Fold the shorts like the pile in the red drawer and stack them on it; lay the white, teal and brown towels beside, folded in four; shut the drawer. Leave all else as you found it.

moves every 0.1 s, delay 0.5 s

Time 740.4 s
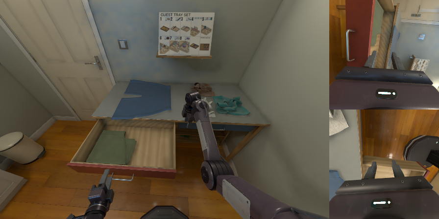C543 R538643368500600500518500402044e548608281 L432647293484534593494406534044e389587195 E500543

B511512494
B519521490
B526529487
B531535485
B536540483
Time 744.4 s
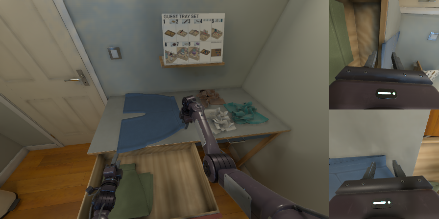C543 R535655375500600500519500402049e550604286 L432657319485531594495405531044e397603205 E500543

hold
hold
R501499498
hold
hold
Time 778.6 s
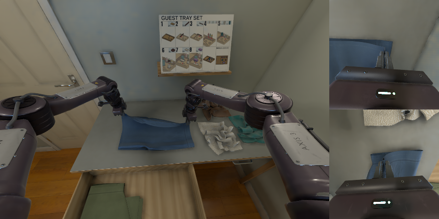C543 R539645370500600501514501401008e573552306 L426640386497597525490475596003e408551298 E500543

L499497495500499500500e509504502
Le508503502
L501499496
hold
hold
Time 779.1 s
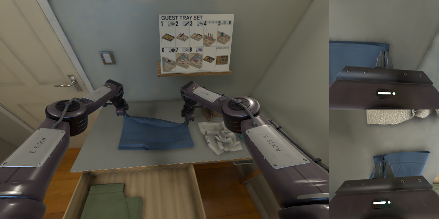C543 R538650374500600497514497401008e558558306 L426648392498598521490479597003e427559304 E500543

hold
R501499496
hold
hold
hold
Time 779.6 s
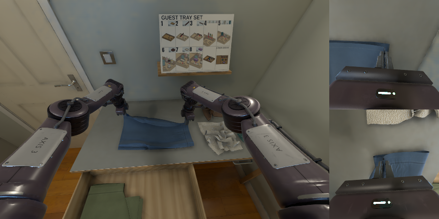C543 R538650374500600497514497401008e558558307 L426647392498598521490479597003e428559304 E500543

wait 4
R501503497 L500504495
R501507497 L499510494
R501510497499500500500 L499513494
R501510497 L499512495
R500508497 L499512495e515513502
R501507496 L499511493e512513500
L500505494e509509500
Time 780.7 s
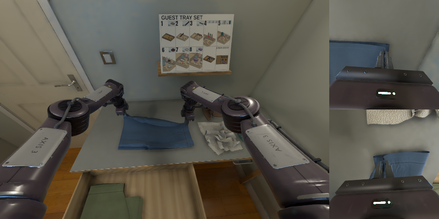C543 R538650374500600497514497401008e557558307 L426648392498598521490479597003e428560305 E500543

R501500495 Le507505500
hold
hold
hold
hold
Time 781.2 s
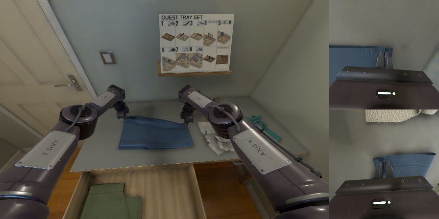C543 R538656375500600496514496401008e549564306 L425656392498598521490479597003e432565304 E500543

R502499495500500500521 L501498494500500500522
hold
hold
hold
hold
hold
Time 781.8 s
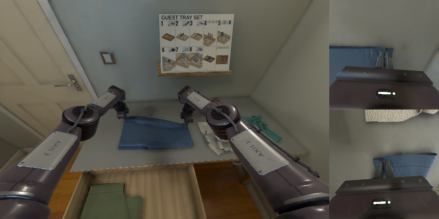C543 R538656375500600496514496401008e548564306 L425656392498598521490479597003e433566305 E500543

L501498495
hold
hold
hold
hold
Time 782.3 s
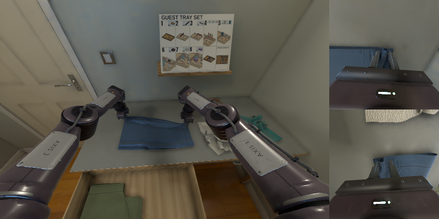C543 R538656375500600496514496401029e548565305 L425656392498598521490479597025e432566304 E500543

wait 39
R501498496501499500503 L501498496501500500503
R500497500503499500500 L501497499502500501500
R500497503505500501506 L500497501502500501506
R501497504505501501500 L501497502503500500500e508505500
R501497504505500501505 L502496503503501500500e502501500
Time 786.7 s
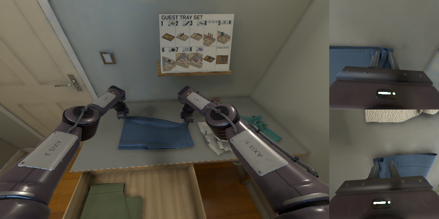C543 R538656375500600496514496401029e548565305 L425656392498598521490479597025e433566305 E500543

R499497504505500501500 L499496502503500501500
R501493502504500500500 L500493498503500501506
R501484498504500500500 L501485494503500500500
R501477495504500501503 L500477492503500500504
R501476493503500501500 L501474492503500500500
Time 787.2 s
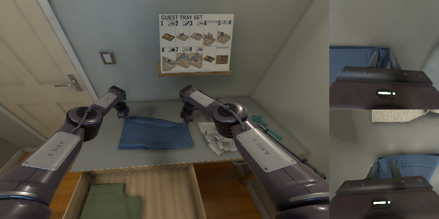C543 R537656378500600502514503401039e552563306 L425656395497597524490475596031e435567305 E500543

R501477494503500501500 L503476492503500500503
R501478496503500501500 L502477493503500500500
R501484497502500500500 L502483495502500500500
R500492498 L501492497
R500498498500500500503
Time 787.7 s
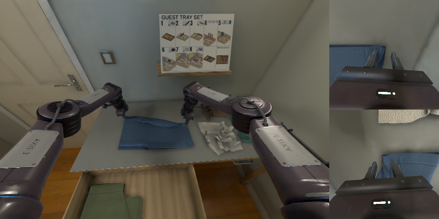C543 R537648380499599511514511402042e565558306 L424648395496595530490470595041e422560303 E500543

hold
hold
hold
hold
hold
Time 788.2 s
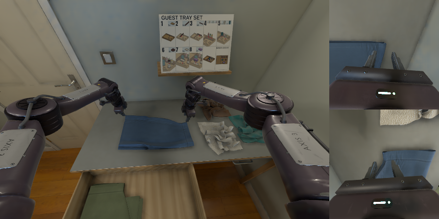C543 R537640379498599514514514402042e573552306 L425640394496594533490466594044e412553300 E500543

hold
R501500498
hold
R501500497 L502498497
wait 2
L500499497
hold
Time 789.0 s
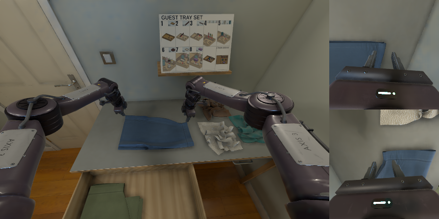C543 R537640379498599514514514402045e573552305 L425640394496594533490467594044e412553300 E500543

R501499498 B500499501
B499494507
B497484518
B495472530
B493461542
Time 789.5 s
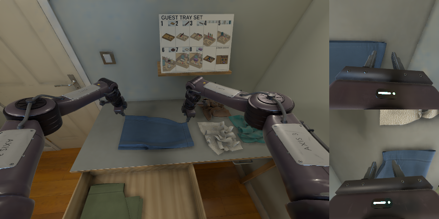C543 R537641379498599514514514402045e573552305 L425640393496594533490467594044e412553299 E500543

B491453551
B491446559
B491441565
B491439568
B490438569
